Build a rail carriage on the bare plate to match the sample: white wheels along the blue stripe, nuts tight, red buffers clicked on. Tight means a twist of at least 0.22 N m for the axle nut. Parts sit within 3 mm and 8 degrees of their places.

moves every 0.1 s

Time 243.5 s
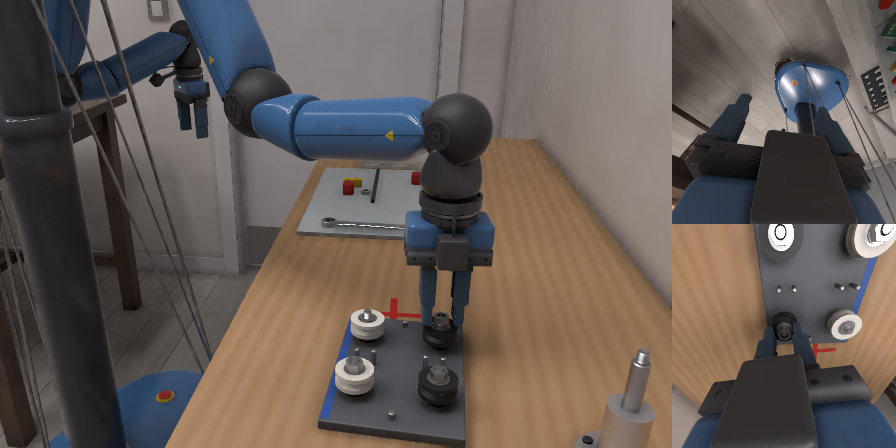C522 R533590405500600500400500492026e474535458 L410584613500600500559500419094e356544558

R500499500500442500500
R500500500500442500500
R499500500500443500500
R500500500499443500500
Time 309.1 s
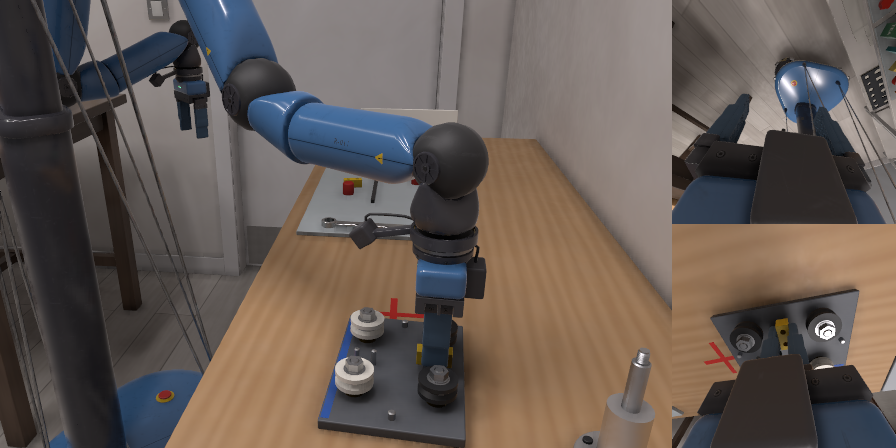C522 R529595392500600500482500402015e475531451 L410584613500600500559500419094e356544558

R500508500
R500507500
R500504500
hold
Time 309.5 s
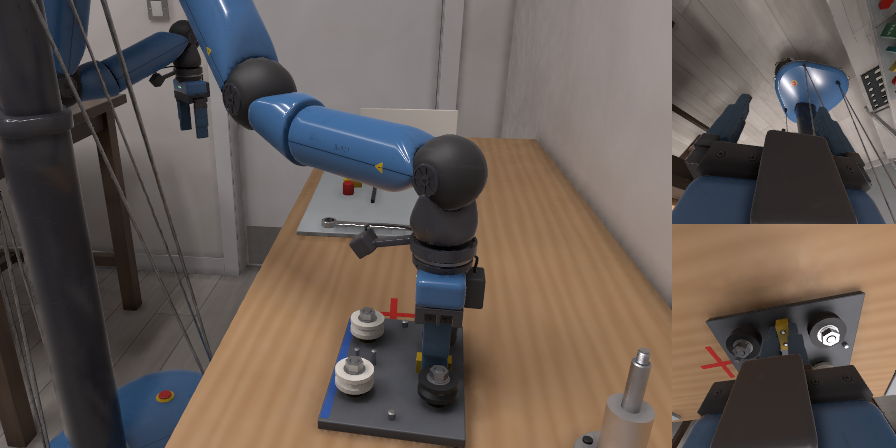C522 R529598392500600500482500402015e475531451 L410584613500600500559500419094e356544558

hold
R500500500500500500512
hold
hold
hold
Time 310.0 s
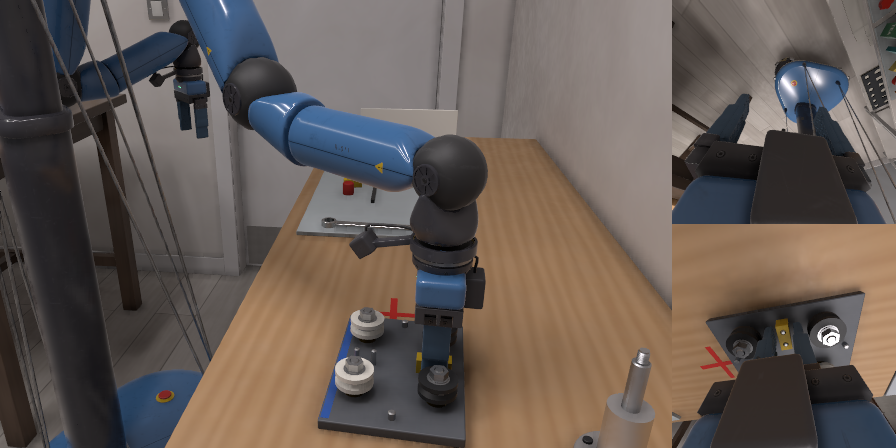C522 R529598392500600500482500402027e475531451 L410584613500600500559500419094e356544558

hold
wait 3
R500494500
R500487500
R500478500
